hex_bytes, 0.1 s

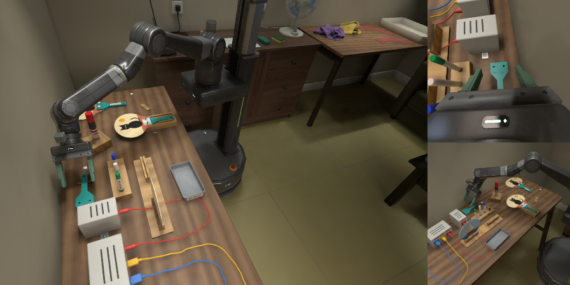R -376 696 511, 23 74 -63, -94 0 -35, 76. Base. Camera 781, 7 69 72, 100 -9 0

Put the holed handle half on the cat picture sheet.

7F480083A800800800501800800800
